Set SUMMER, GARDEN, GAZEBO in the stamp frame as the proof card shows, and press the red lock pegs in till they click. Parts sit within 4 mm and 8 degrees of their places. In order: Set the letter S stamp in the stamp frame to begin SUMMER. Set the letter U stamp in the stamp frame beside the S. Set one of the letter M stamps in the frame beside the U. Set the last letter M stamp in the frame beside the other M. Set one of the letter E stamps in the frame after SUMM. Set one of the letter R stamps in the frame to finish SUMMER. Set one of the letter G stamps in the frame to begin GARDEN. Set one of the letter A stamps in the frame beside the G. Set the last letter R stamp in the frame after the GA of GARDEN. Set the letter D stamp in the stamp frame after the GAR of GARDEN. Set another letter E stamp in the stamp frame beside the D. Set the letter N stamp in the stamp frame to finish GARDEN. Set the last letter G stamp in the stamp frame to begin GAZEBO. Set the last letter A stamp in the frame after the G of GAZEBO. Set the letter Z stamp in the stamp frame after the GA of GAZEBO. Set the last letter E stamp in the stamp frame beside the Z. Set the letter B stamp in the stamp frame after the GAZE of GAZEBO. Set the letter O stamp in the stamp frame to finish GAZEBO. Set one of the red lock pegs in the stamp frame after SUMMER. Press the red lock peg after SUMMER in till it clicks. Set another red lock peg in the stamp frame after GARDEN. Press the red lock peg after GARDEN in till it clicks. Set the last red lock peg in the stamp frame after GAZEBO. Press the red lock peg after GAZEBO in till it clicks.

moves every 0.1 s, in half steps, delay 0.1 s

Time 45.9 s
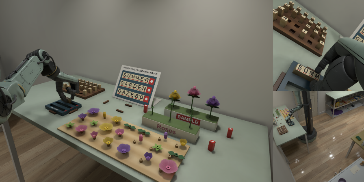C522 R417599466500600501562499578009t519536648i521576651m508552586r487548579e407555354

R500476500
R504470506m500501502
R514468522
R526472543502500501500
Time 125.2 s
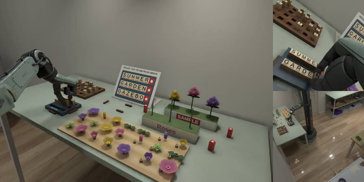C522 R419598453500600503561498579003t519540648i521570650m508554576r486552568e408552340

R498510499
R500510500
hold
hold
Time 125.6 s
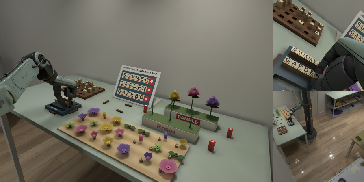C522 R419600454500600503561498579003t519541648i521570650m508554576r486552568e408552340

Rt502511497i502488496
R499500497t501505499i501495499
Rt500499500i500501500
R499498497
Rt500499500
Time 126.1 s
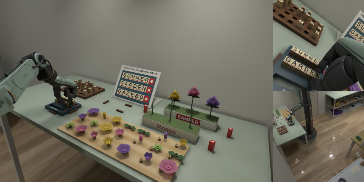C522 R418600453500600503561498579005t519539648i521572651m508554576r486552568e408552339

R498496499t500499500i500500499
R498490499t500498500i499502500
R500482500t500497500i499502500
R500476500t500499500i499502500
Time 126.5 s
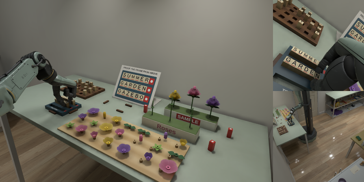C522 R418598453500600503561498579007t519538648i521574650m508554576r486552568e408552339

R500470504i500502500m500499502r500499502
R504468524m500501504r500498506
R509468548t500499500m500500506r500499506
R509476575501500498500m500497507r500499507
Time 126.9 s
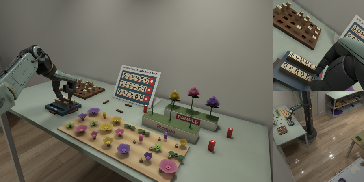C522 R419592456500600503561498579009t519537648i521576650m508554579r487550572e407554346

R512482598503500497500m500498507r500499506
R514488612m500500506r500498505
R515492619503500499500m500500503
R517496620m500500503
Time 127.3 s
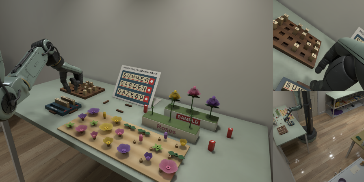C522 R421588475501600504561496579009t519536648i521576650m508552587r487549579e406556363

R518498618504498500500
R514500612
R513504601501498498500
R512508585501498498500
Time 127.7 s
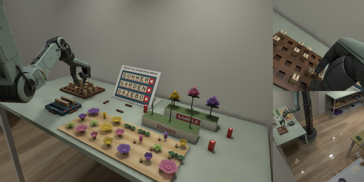C522 R425588501501600505560495580009t519536648i521576650m508552590r487548579e407553388

R510514569500498500500
R507520547498498499500
R504520530496498498500
R500514513
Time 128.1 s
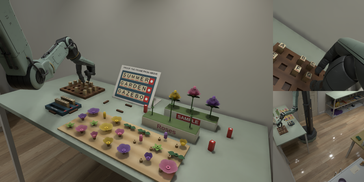C522 R427592518501600503559497581009t519536648i521576650m508552590r487548579e408548405

hold
hold
hold
R497508501
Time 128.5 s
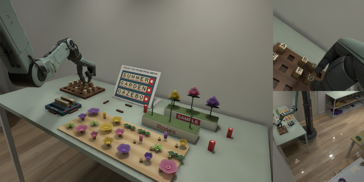C522 R427593519502600502558497581009t519536648i521576650m508552590r487548579e408548405

R494516504
R494520504
R497522503
R499518502
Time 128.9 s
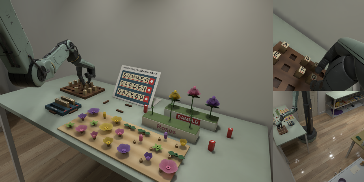C522 R426595519502600502558497581009t519536648i521576650m508552590r487548579e408548405

R500512500
R500506500
hold
hold
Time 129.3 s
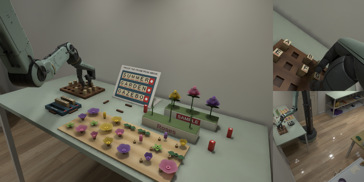C522 R426599520502600502558497581009t519536648i521576650m508552590r487548579e408548405

Rt500501501i500497500
Rt500504501i500494500
Rt500505500
Rt501507500i501495500
Rt501504499i501496499
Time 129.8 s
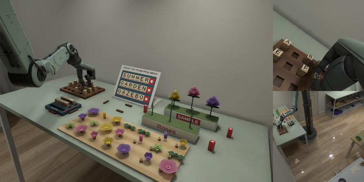C522 R426599520502600502558497581004t519539649i521572651m508552590r487548579e408548405

Rt501509497i502490497m500500497r500500498
Rt501514495i502485494m500499496r500500496
R500496500t501515495
R500488500t501516495i502485495m500500496r500500496
